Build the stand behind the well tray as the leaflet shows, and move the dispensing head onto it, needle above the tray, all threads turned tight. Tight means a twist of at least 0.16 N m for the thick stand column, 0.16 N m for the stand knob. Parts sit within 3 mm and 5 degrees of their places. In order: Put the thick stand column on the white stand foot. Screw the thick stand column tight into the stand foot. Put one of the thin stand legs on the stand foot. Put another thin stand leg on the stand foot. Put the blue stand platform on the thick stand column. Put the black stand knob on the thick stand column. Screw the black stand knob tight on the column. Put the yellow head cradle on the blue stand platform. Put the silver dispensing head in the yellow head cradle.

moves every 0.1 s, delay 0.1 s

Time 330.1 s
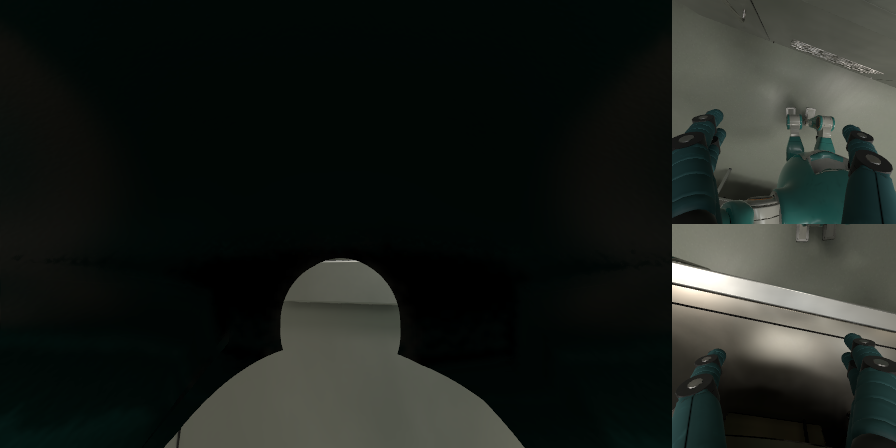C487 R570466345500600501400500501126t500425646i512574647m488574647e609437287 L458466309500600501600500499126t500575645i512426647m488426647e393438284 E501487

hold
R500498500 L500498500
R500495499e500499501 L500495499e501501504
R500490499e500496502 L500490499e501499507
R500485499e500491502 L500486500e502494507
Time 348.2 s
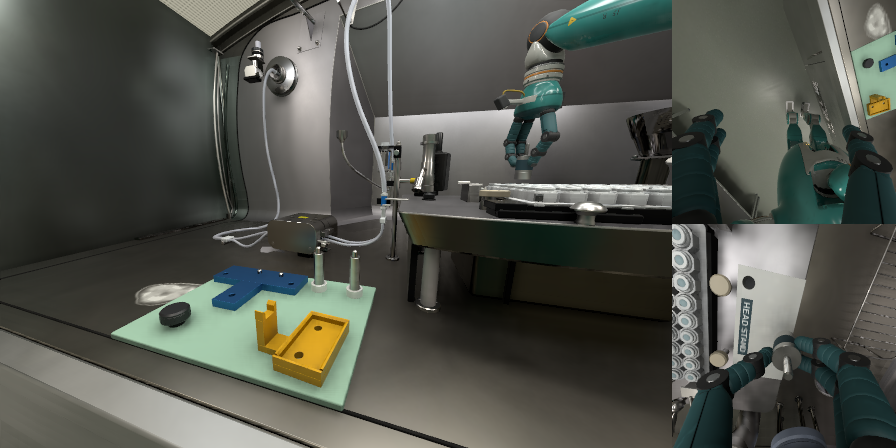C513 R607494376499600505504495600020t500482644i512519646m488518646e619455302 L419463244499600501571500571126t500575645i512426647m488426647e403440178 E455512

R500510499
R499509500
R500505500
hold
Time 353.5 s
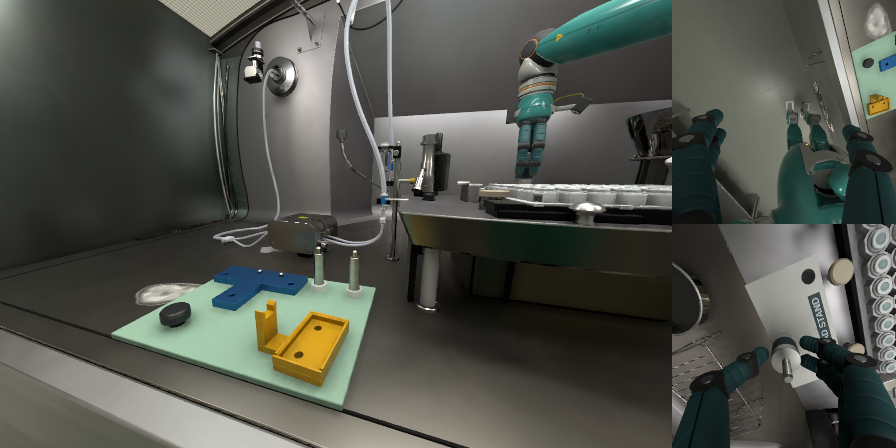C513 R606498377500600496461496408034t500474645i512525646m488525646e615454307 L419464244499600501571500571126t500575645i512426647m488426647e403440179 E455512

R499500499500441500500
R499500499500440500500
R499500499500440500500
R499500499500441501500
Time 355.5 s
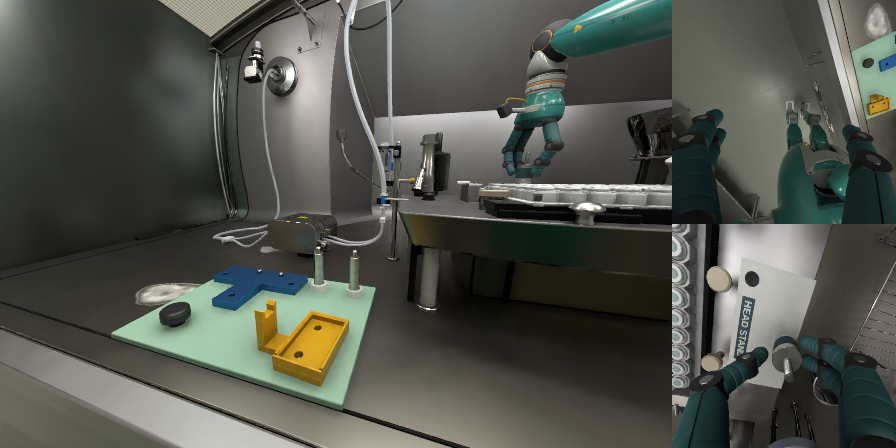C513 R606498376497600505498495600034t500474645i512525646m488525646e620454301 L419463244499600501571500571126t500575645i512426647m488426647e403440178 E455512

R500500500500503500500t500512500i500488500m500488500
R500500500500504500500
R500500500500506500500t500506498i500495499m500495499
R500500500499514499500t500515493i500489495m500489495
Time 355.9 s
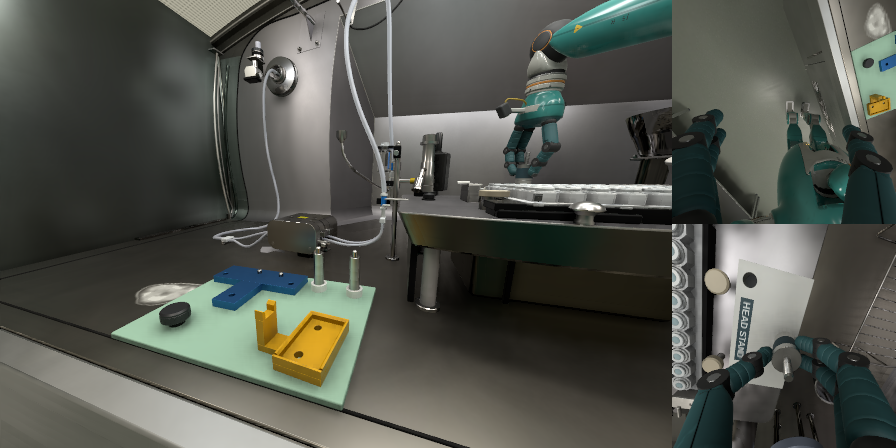C513 R606498376498600505503495600022t500480646i512519648m488520648e620454301 L419463244499600501571500571126t500575645i512426647m488426647e403440178 E455512

R500501500499525499500t500525486i500481490m500481490
R499500500500540500500t500526486i500479491m500479491e500502500
R499499500501552500500t500528486i500477491m500478491
R500499500500558500500
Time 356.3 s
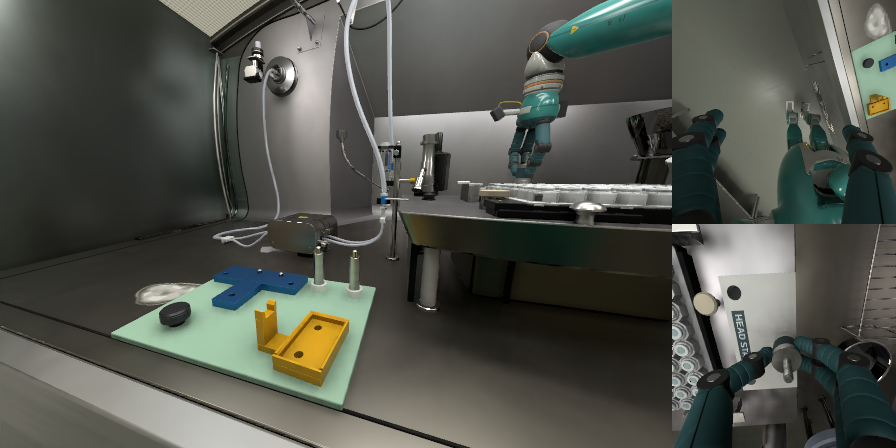C513 R606498376500600505547496588020t500482644i512519646m488519646e620454301 L419463244499600501571500571126t500575645i512426647m488426647e403440179 E455512

R500499501500560500500
R500499501500560499500
R500499501500560499500e496501506
R501499500500559499500
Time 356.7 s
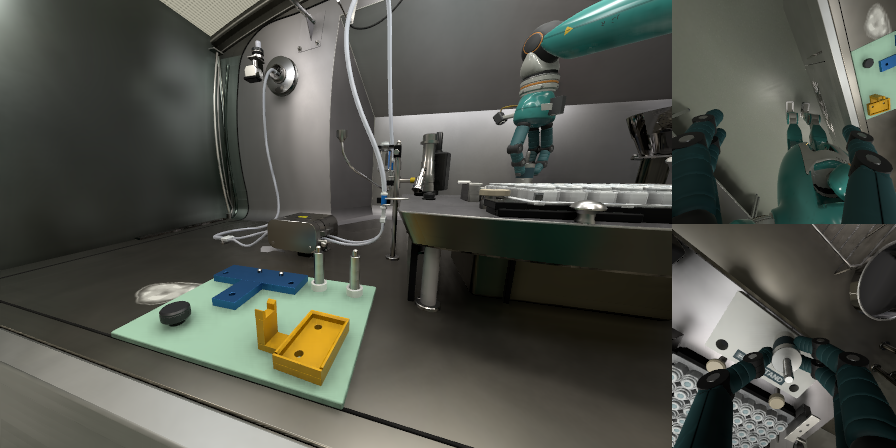C513 R606498377504600503598496519019t500482645i512518646m488518646e618453303 L419463244499600501571500571126t500575645i512426647m488426647e403440178 E455512

R501499500500559500500
R501499500500560500500
R501499500500559499500
R501499499500559499500
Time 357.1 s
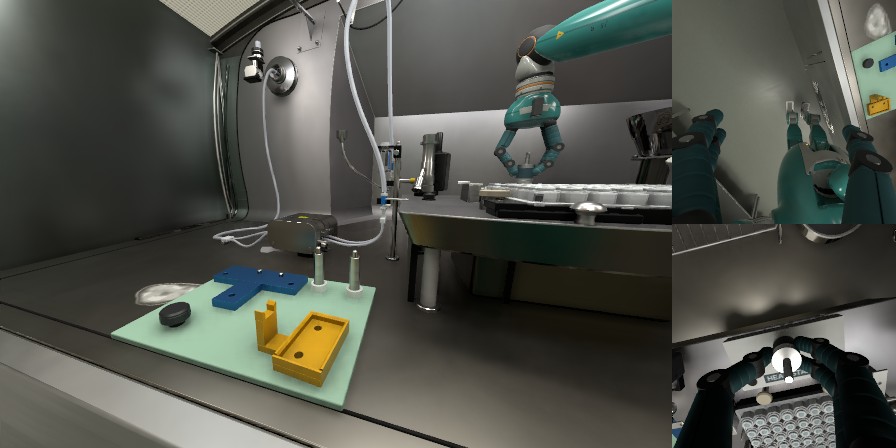C513 R606498377504600499577497437019t500482645i512518646m488518646e616453305 L419464244499600501571500571126t500575645i512426647m488426647e404440178 E455512

R502499499500559500500
R502499499499559500500
R501499498499559499500
R501499498500559499500
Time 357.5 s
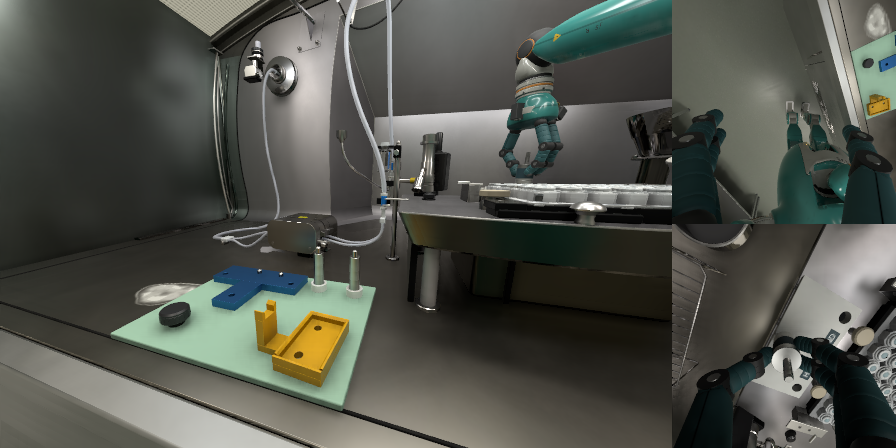C513 R606499377501600496501496400019t500481645i512518646m488518646e615453306 L419463244499600501571500571126t500575645i512426647m488426647e403440178 E455512

R501499498500559500500e502503499
R501499498500559500500
R501499498499559500500
R500499497500559500500
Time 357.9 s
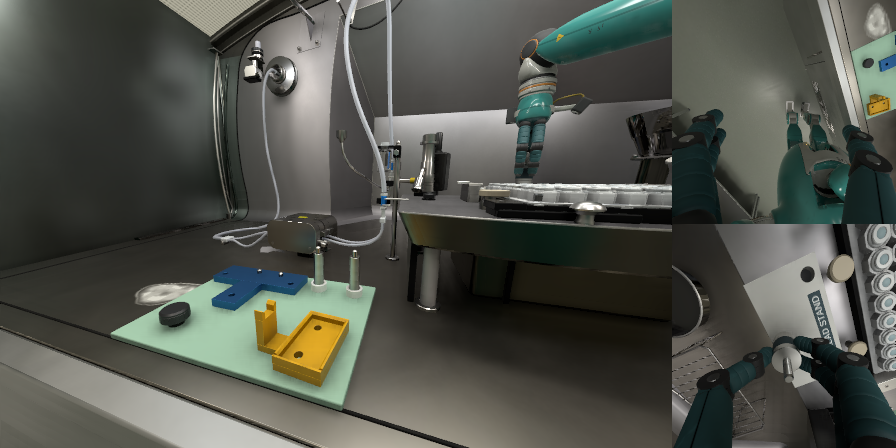C513 R607499377498600496431496428019t500482645i512518646m488518646e616453306 L419463244499600501571500571126t500575645i512426647m488426647e403440178 E455512

R500499497500559500500
R500499498500559500500
R499499498500560500500e505502495
R499499498500559500500
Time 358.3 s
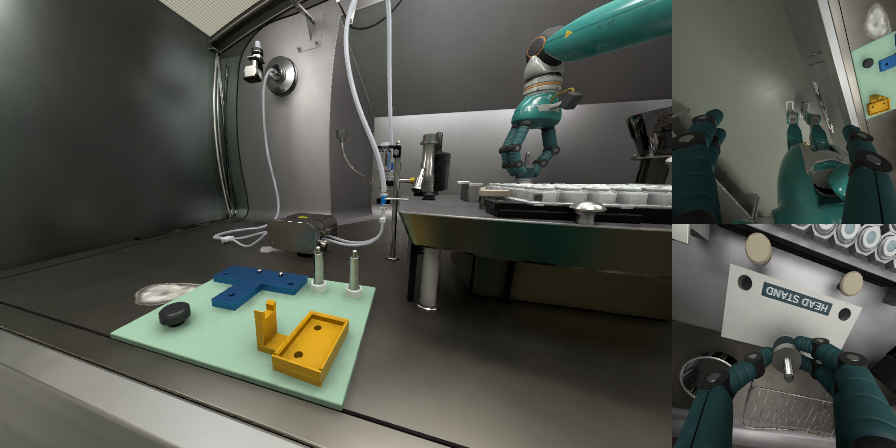C513 R607499377495600500402496518019t500482645i512518646m488518646e618453303 L419463244499600501571500571126t500575645i512426647m488426647e403440178 E455512

R499499498500557500500
R499499499500550500500
R499499499500538500500
R499499499500521500500
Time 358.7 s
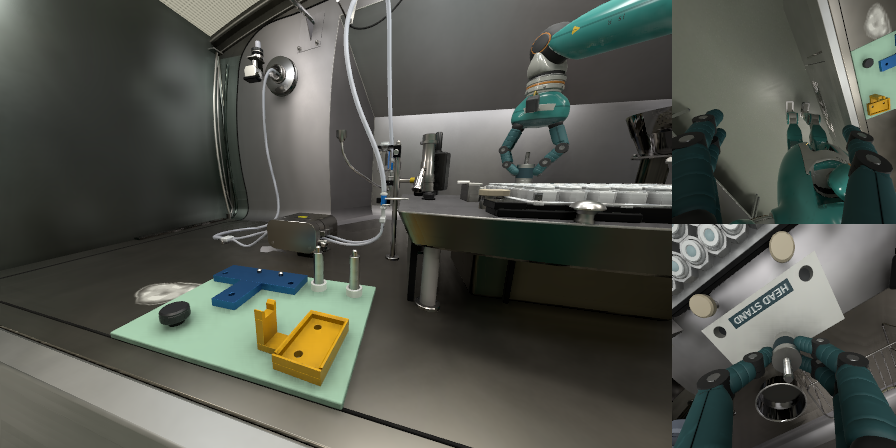C513 R607498376496600503443495582019t500482645i512518646m488518646e619452301 L419463244499600501571500571126t500575645i512426647m488426647e403440179 E455512

R500499500500508500500
R500499500
hold
hold
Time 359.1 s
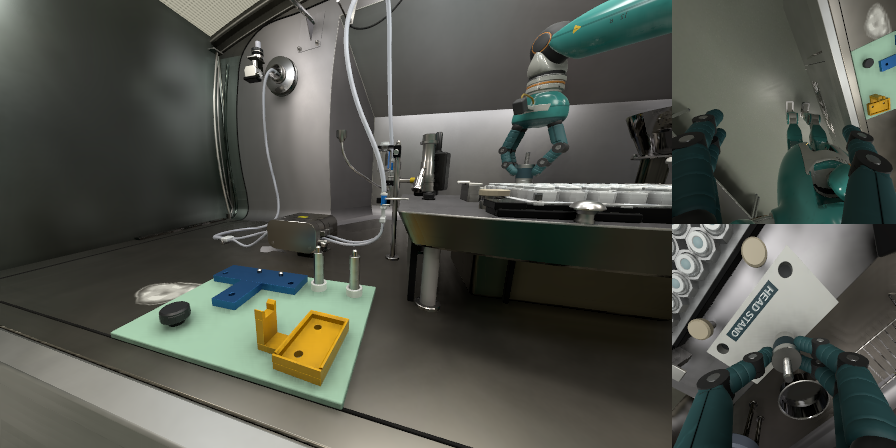C513 R607498376496600503453495588019t500482645i512518646m488518646e619452301 L419463244499600501571500571126t500575645i512426647m488426647e403440178 E455512

hold
R500498499
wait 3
R500498499500498500500t500514494i500488496m500489496
R500498500500495500500t500499500i500499500m500499500
R500498500500486500500t500499500i500501500m500501500
R500498499500475500500t500498500i500502500m500503500
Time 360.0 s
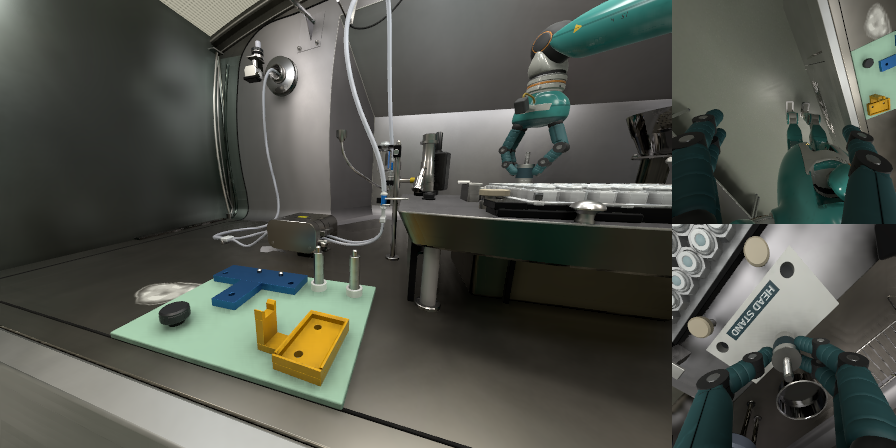C513 R607498376496600503448495586022t500480645i512519647m488519647e619452301 L419463244499600501571500571126t500575645i512426647m488426647e403440178 E455512

R500499499500460500500t500497500i500503500m500504500e499504505
R500500500499448500500t500495500i500504500m500504500
R500500501500442500500m500504499
R500501501500441500500m500502500
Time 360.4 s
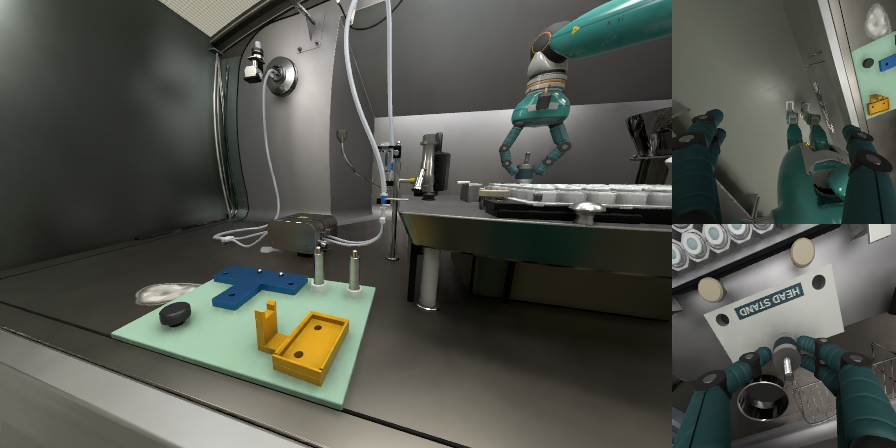C513 R607498376495600500408495538031t500476645i512523647m488524647e618453303 L419463244499600501571500571126t500575645i512426647m488426647e403440178 E455512

R500500501500440500500
R500500501500440500500
R500500501500440500500t500499500
R500500501500441500500
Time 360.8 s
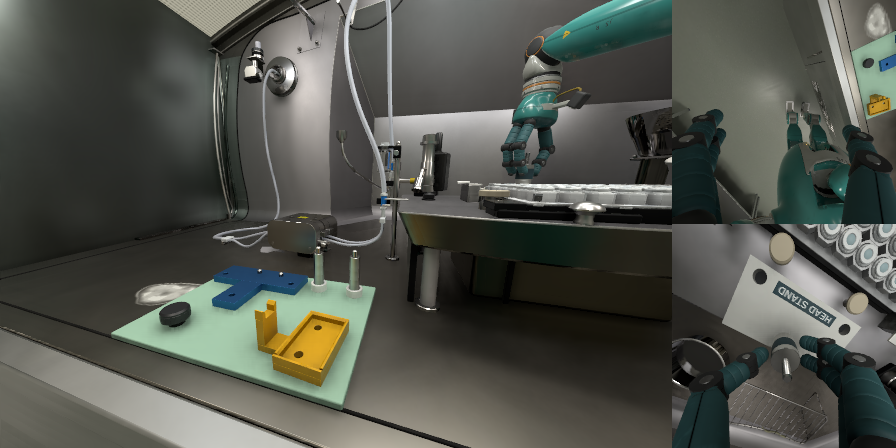C513 R607498377497600497412496452034t500474645i512525647m488525647e616453305 L419463244499600501571500571126t500575645i512426647m488426647e403440178 E455512

R499500501500441500500
R499500500500441500500
R499500500500441501500e501504501
R499500500500440501500
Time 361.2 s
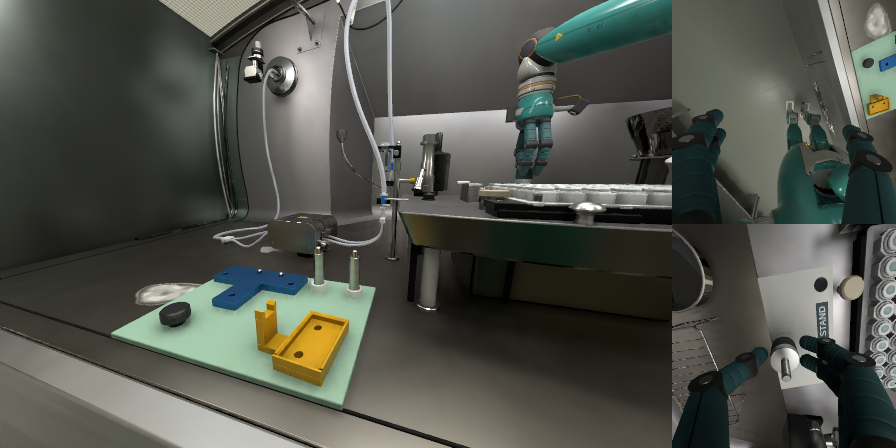C513 R607498377501600496481496402034t500473645i512525647m488525647e616453306 L419463244499600501571500571126t500575645i512426647m488426647e403440178 E455512

R498500500500440500500
R500501499500441499500
R499500500500441500500
R500499499500441501500
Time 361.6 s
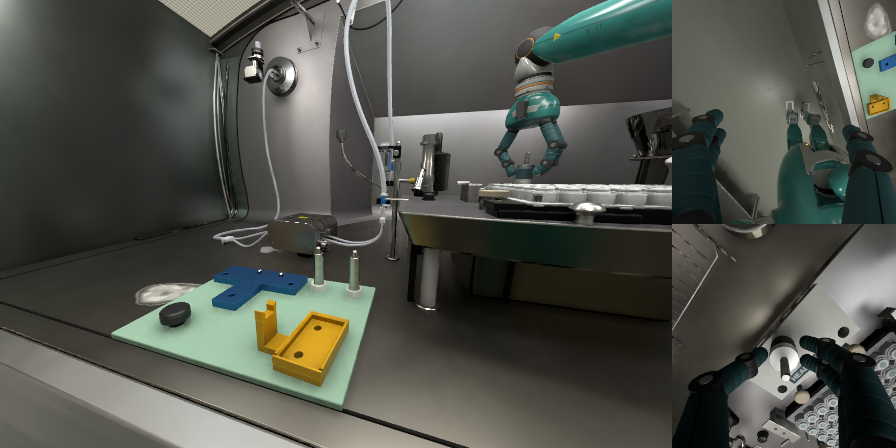C513 R606498377504600498564496423034t500473645i512525647m488525647e617453305 L419464244499600501571500571126t500575645i512426647m488426647e404440178 E455512

R500500499500440501500
R500500499500441500500
R500500499500440500500e505503496
R500500499500441501500
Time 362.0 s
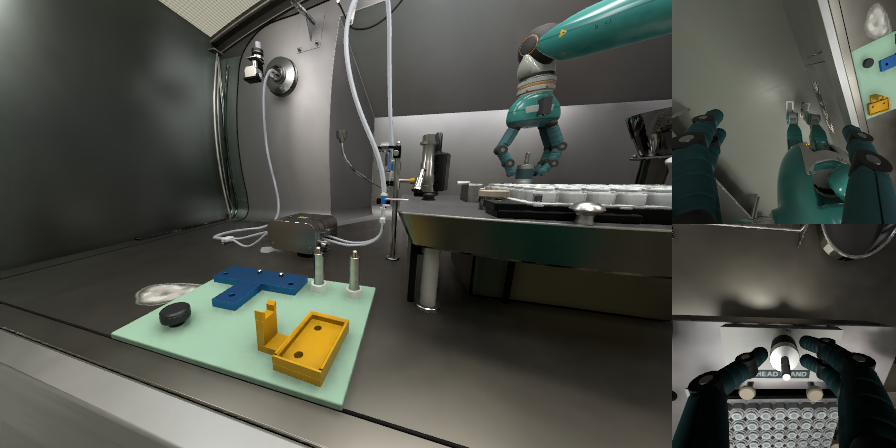C513 R606498376504600502600496501034t500473645i512525647m488525647e619454303 L419464244499600501571500571126t500575645i512426647m488426647e403440178 E455512

R500500499500441501500
R501500499500441500500
R501500500500440500500
R501500500500442500500e501503501
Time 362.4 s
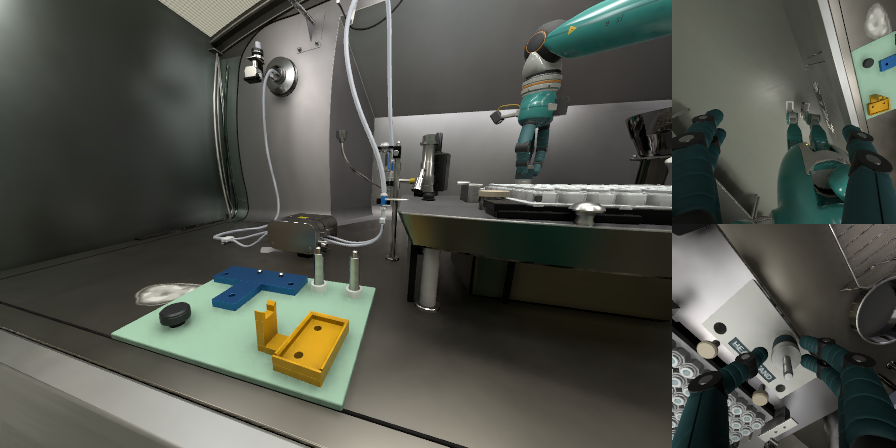C513 R606498376501600505563495578034t500473645i512525647m488525647e620454301 L419464244499600501571500571126t500575645i512426647m488426647e403440178 E455512

R501500500500451500500
R500500500500462500500
R500500500500478500500
R500500500
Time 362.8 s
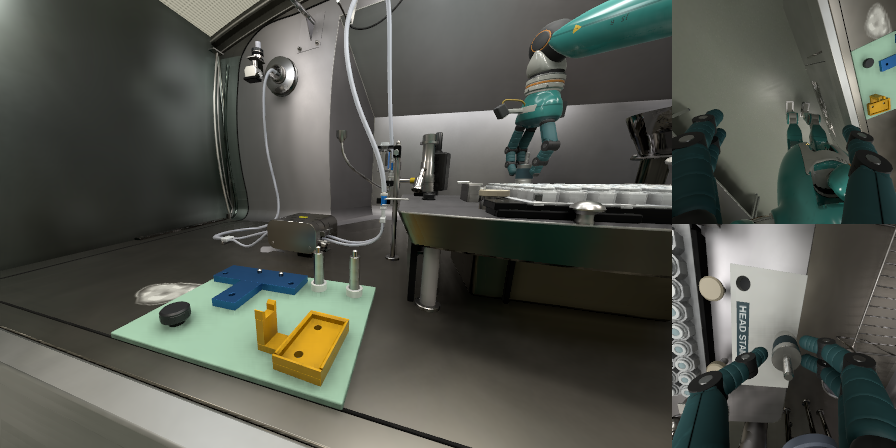C513 R607498376498600505501495600034t500473645i512525647m488525647e620455301 L419463244499600501571500571126t500575645i512426647m488426647e403440178 E455512

hold
hold
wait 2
R500501500
hold
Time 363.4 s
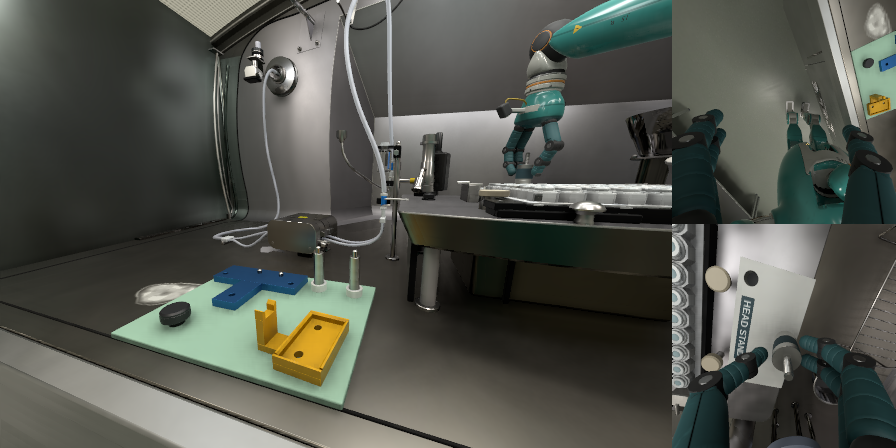C513 R607498376498600505499495600034t500473645i512525647m488525647e620455301 L419463244499600501571500571126t500575645i512426647m488426647e403440179 E455512

hold
hold
R500500500500501500500t500508500i500490499m500492500
R500500500500502500500t500511500i500488499m500488500
R500500500500503500500t500511501i500494500m500489500
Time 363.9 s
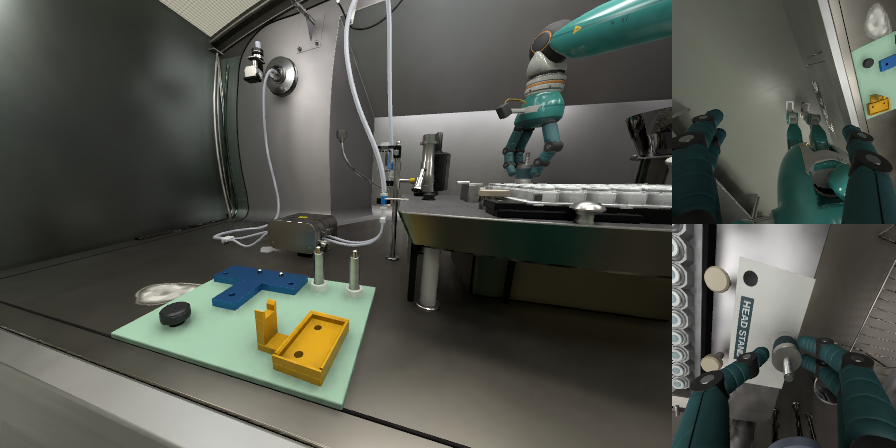C513 R607498376498600505500495600027t500477645i512521647m488522647e620455301 L419463244499600501571500571126t500575645i512426647m488426647e403440178 E455512

R500500499500506500500t500499500i500498499m500499499
R500500499500515500500t500510495i500490496m500492496
R500501500499525500500t500521489i500481492m500483492
R499500500499540500500t500528486i500476490m500477490
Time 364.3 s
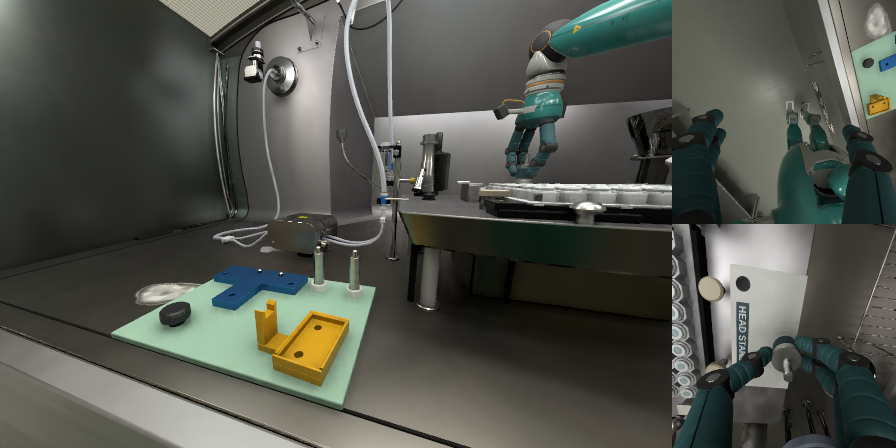C513 R606498376499600505522496597021t500481645i512519646m488519646e620454301 L419463244499600501571500571126t500575645i512426647m488426647e403440178 E455512

R499499500500553500500t500527486e500502500
R500499500501558500500m500477491
R500499500500559500500
R500499500500559499500m500478491
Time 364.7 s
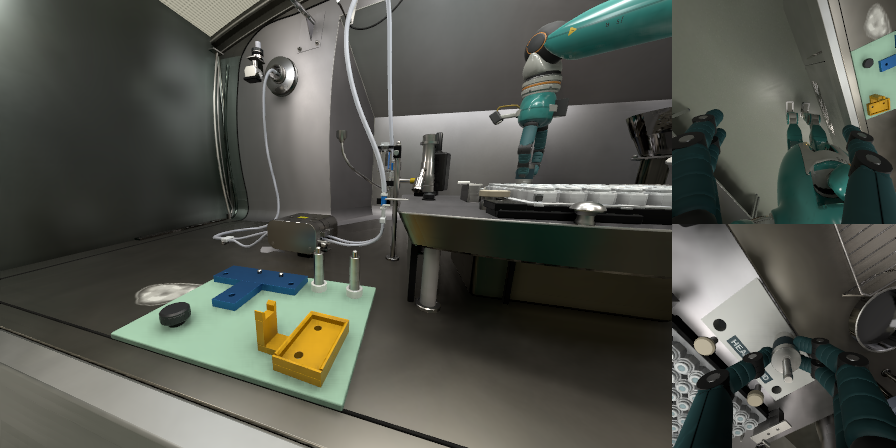C513 R606499376502600504586496550019t500481645i512518646m488518646e619454302 L419463244499600501571500571126t500575645i512426647m488426647e403440178 E455512

R500499500500559499500
R501499500500559500500
R501499500500559500500
R501499500500559499500
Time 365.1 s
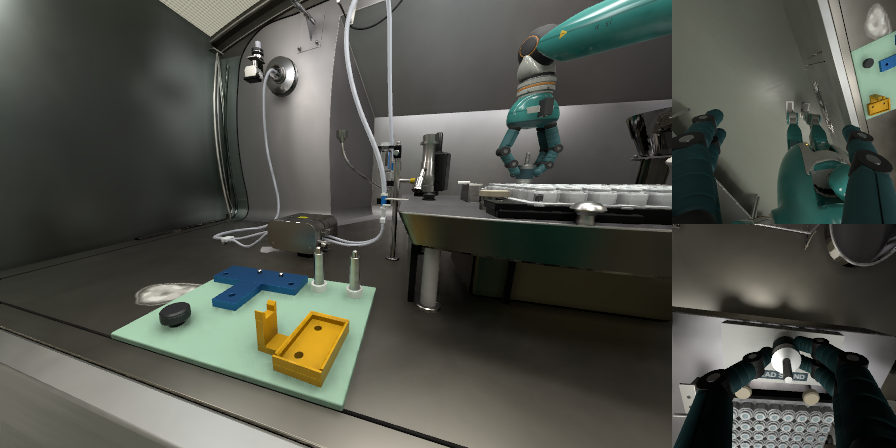C513 R606499377504600501594497466019t500481645i512518646m488518646e617453303 L419464244499600501571500571126t500575645i512426647m488426647e404440178 E455512

R501499499500560499500e496502506
R501499499500560500500
R501499499500559500500
R501499499499559500500
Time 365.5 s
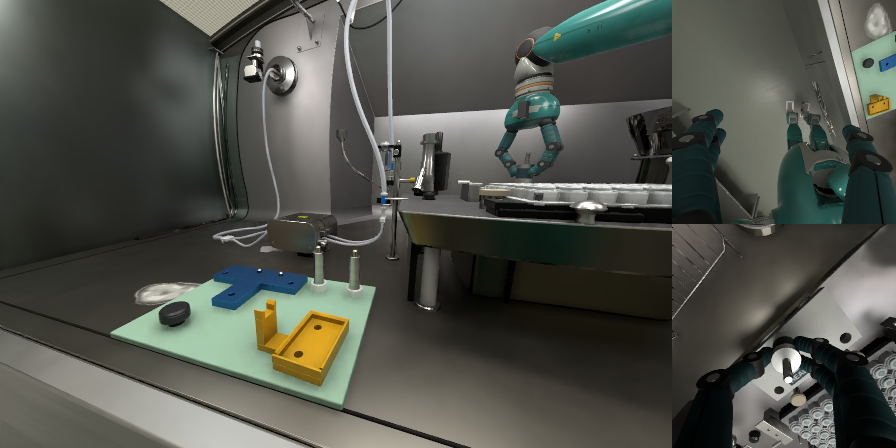C513 R606499377503600498544497410019t500481645i512518646m488518646e616453305 L419463244499600501571500571126t500575645i512426647m488426647e403440178 E455512

R501499499499559500500
R501499498500559500500
R501499498500559499500
R501499498499559499500
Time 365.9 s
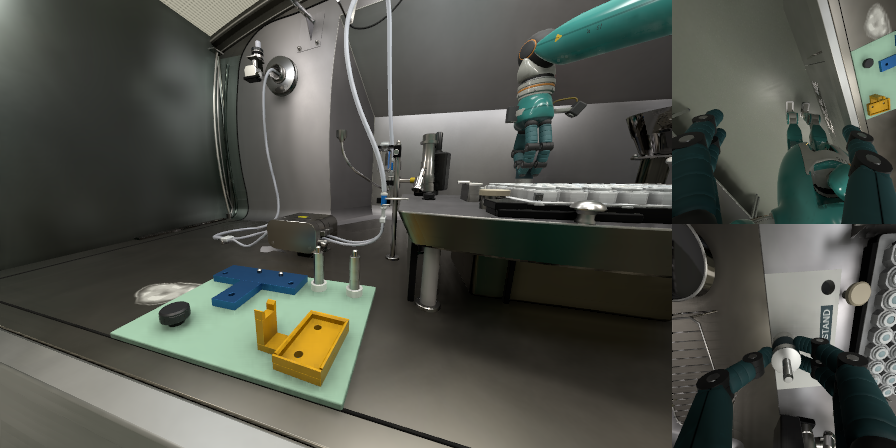C513 R607499377499600496450496414019t500481645i512518646m488518646e615453306 L419463244499600501571500571126t500575645i512426647m488426647e403440178 E455512

R501499498500560500500e504503498
R501499498500559500500
R500499498500559500500
R500499498500559500500
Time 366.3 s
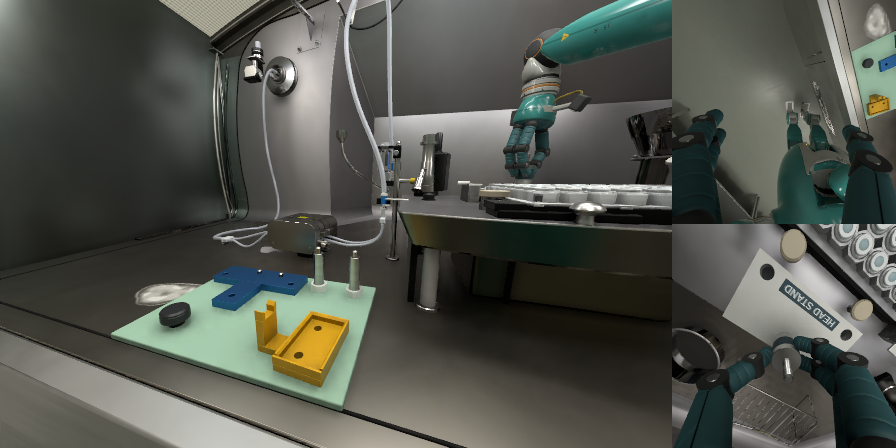C513 R607499377496600498401496484019t500481645i512518646m488518646e617454304 L419464244499600501571500571126t500575645i512426647m488426647e403440178 E455512

R500499498500559500500
R500499498500559500500
R500499498500557500500
R499499498500550500500e504502496
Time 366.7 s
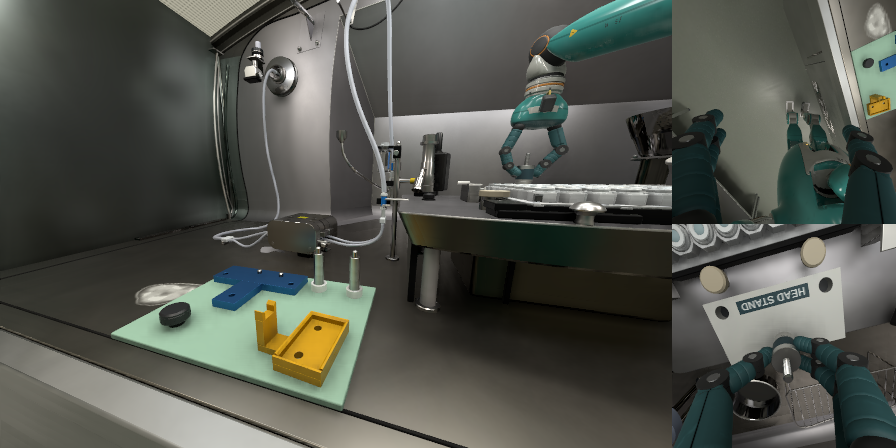C513 R607499376495600502424495565019t500481645i512518646m488518646e619453302 L419464244499600501571500571126t500575645i512426647m488426647e403440178 E455512

R499499499500538500500
R500499499500521500500
R500499499500508500500
hold
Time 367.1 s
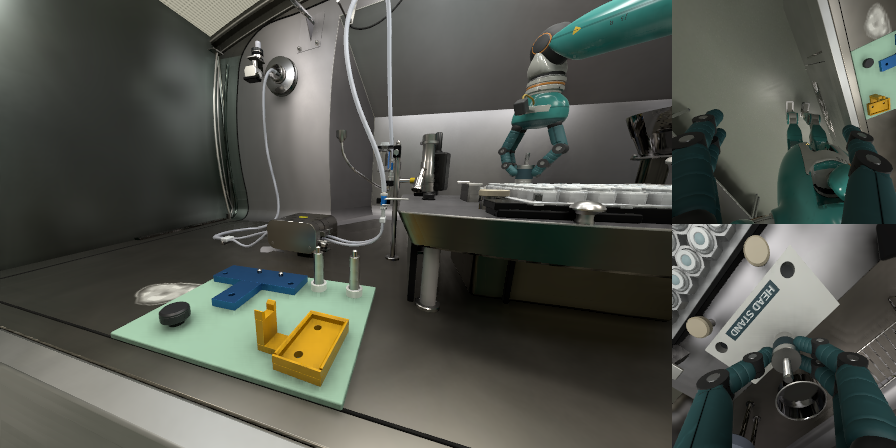C513 R607499376496600503452495588019t500481645i512518646m488518646e620453301 L419463244499600501571500571126t500575645i512426647m488426647e403440178 E455512

hold
R500499499500498500500t500521491i500483494m500483494
R500499499500495500500t500507497i500494498m500494498
R500499499500486500500t500499500i500501500m500501500
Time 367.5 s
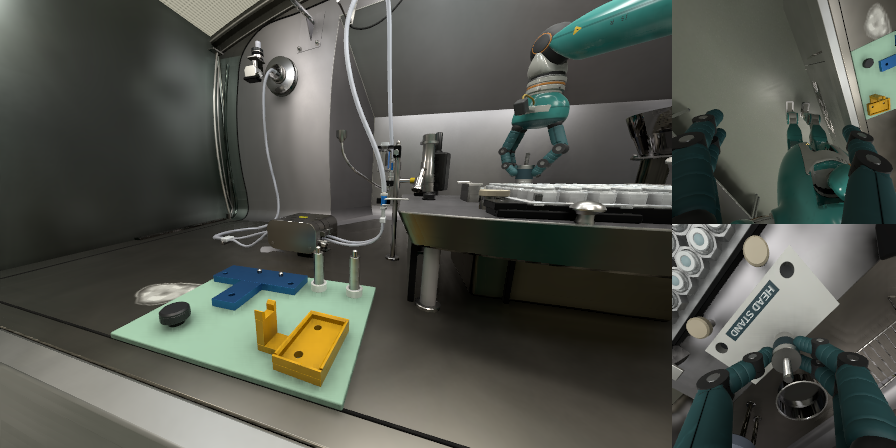C513 R607499376496600504450495586020t500481645i512519647m488519646e620453301 L419463244499600501571500571126t500575645i512426647m488426647e403440178 E455512

R500499500499475500500t500498500i500502500m500502500
R500499500499461500500t500497500i500502500m500503500
R500500500500451500500t500496500i500503500m500503500
R500500501500446501500t500495500i500504499m500504499
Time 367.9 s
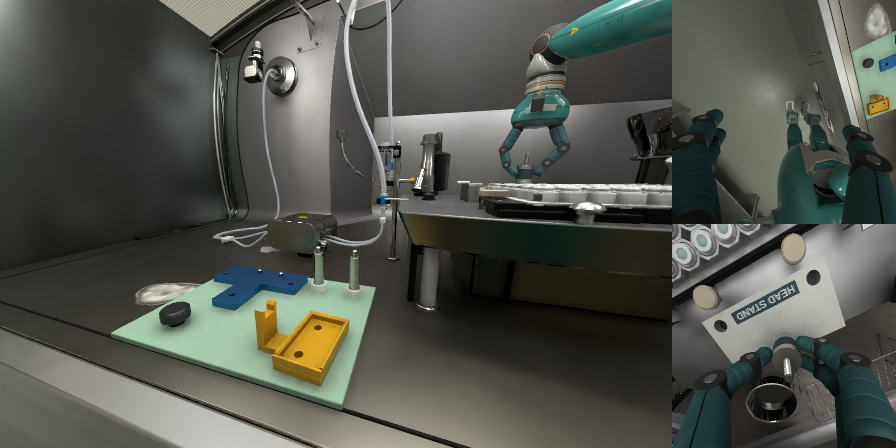C513 R607499376495600501413496549027t500478645i512522647m488523647e618453302 L419463244499600501571500571126t500575645i512426647m488426647e403440178 E455512

R500500501500444501500i500503500m500503500
R500500501500444500500i500502500
R500500501500445500500
R500500501500445500500i500501500
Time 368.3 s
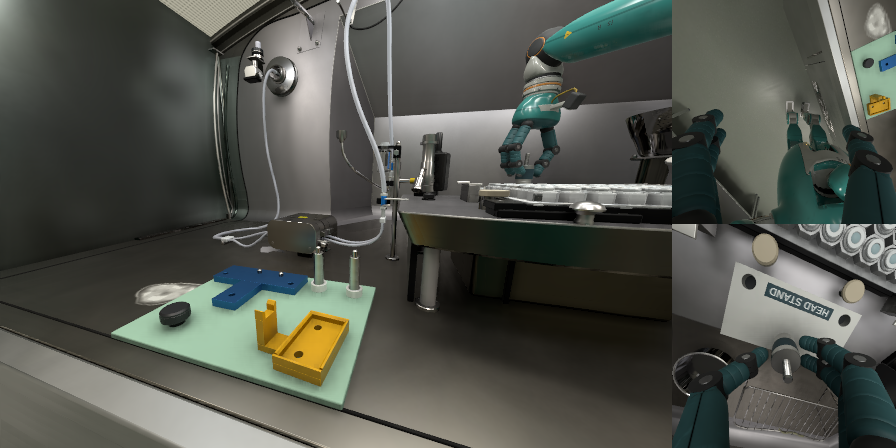C513 R607499377496600497405495469034t500474645i512525647m488525647e616453305 L419463244499600501571500571126t500575645i512426647m488426647e403440178 E455512

R500500501500444500500e498504504
R500500501500444500500
R498499501500444501500t500500501
R499501500500445500500
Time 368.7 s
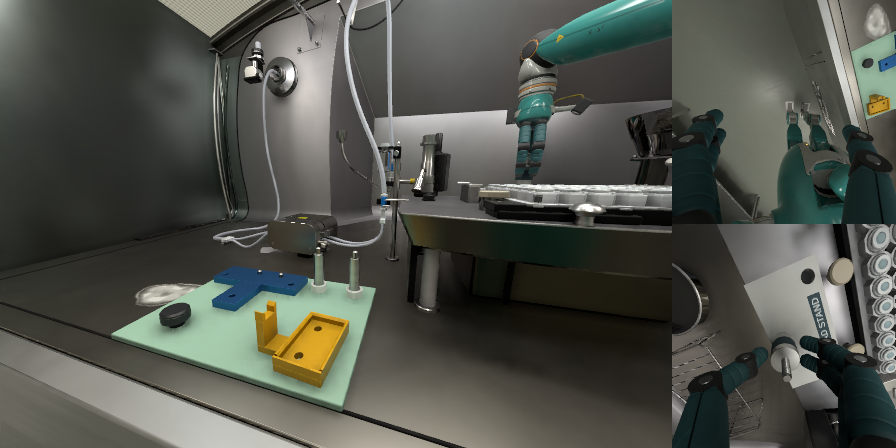C513 R607499377500600495459495409034t500474645i512525647m488525647e615454306 L419464244499600501571500571126t500575645i512426647m488426647e404440178 E455512

R499500500500446500500
R499500500500453501500
R499500500500463501500
R500500500501478500500
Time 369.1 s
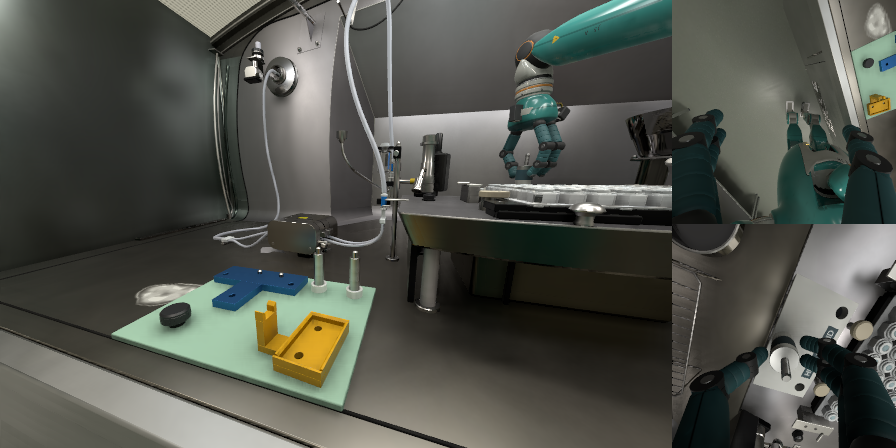C513 R606499377502600496527496404034t500474646i512525647m488525647e616453306 L419464244499600501571500571126t500575645i512426647m488426647e404440178 E455512

hold
hold
hold
R500500500499502500500t500509500i500491500m500491500
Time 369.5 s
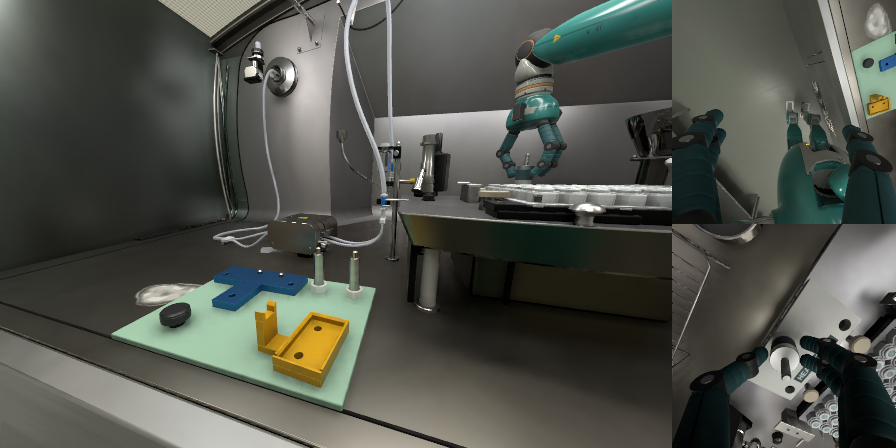C513 R606499377503600497534496406034t500474646i512525647m488525647e616453305 L419464244499600501571500571126t500575645i512426647m488426647e404440178 E455512

R500500500499503500500t500504499i500498500m500498500
R500500500500503500500t500513495i500490497m500490497
R500500499500506500500t500521490i500485494m500485494
R501499499500515500500t500528486i500479491m500479491
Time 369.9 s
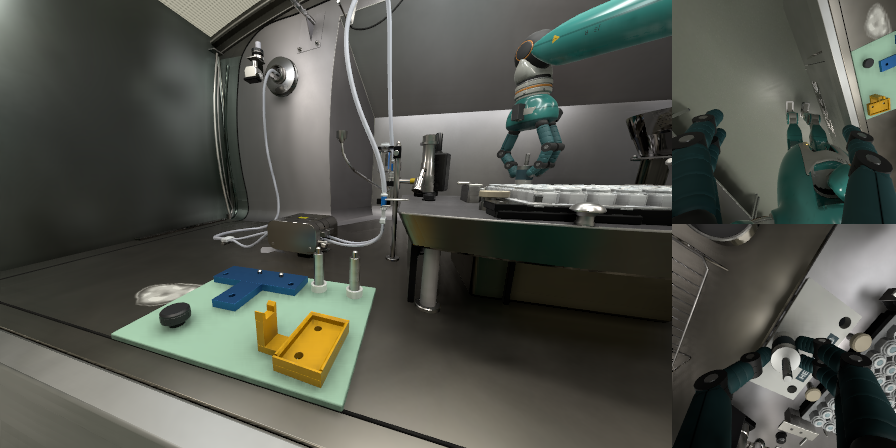C513 R606499377503600496528496404021t500480644i512518645m488518645e616453306 L419464244499600501571500571126t500575645i512426647m488426647e404440178 E455512

R501499499500525500500i500482493m500482493
R501499499500539500500t500527487i500481493m500481493
R501499499500551500500
R501499499500557500500
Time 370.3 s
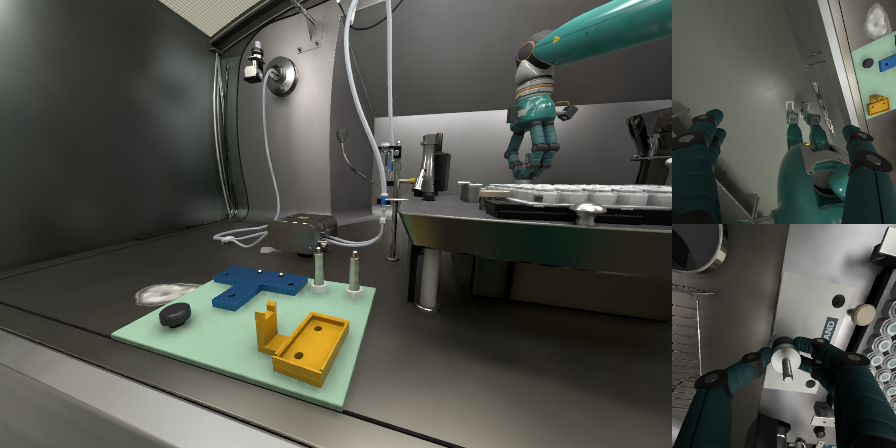C513 R607499377500600496475496403020t500481644i512517645m488518645e615453306 L419464244499600501571500571126t500575645i512426647m488426647e404440178 E455512

R501499498500558499500e502502499
R501499498500558499500
R501499498500556500500
R501499498500551500500
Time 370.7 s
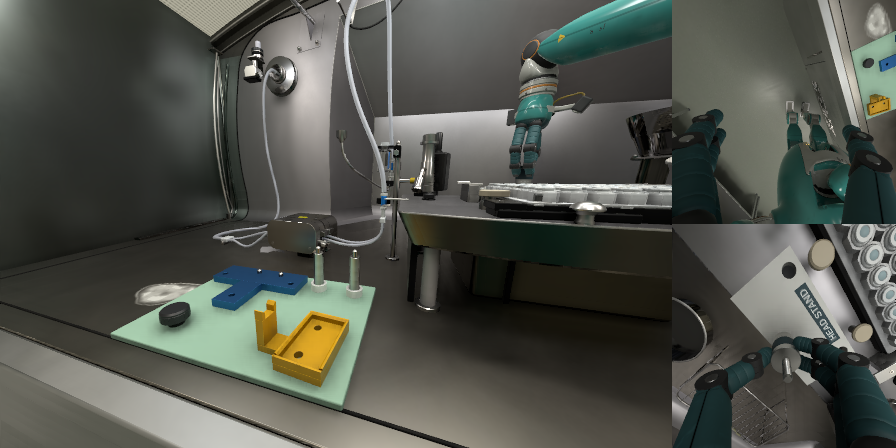C513 R607499377496600497411495456020t500481644i512517645m488518645e616453305 L419463244499600501571500571126t500575645i512426647m488426647e403440178 E455512

R501499498500544500500
R500499498500537500500
R500499498500531500500
R500499499500526499500e503503498
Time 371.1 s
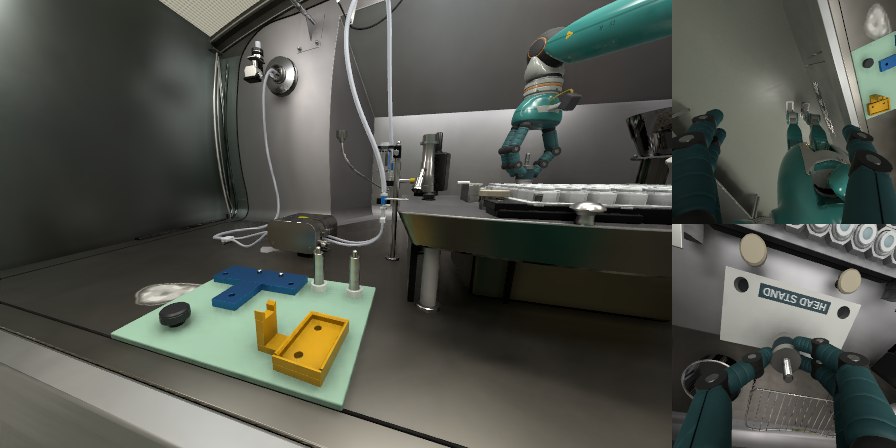C513 R607499377495600499401495510019t500481644i512517645m488518646e617453303 L419463244499600501571500571126t500575645i512426647m488426647e403440178 E455512

R500499499500520499500
R500499499500512500500m500479491
hold
hold
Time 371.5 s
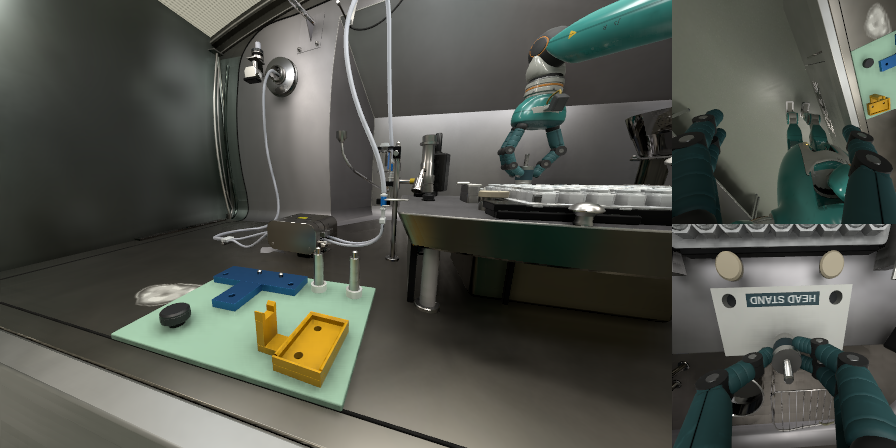C513 R607499376495600500404495528019t500482644i512517645m488520646e618454303 L419464244499600501571500571126t500575645i512426647m488426647e404440178 E455512

hold
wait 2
R500499501500508500500
R500499501500514500500
R500499501500516500500
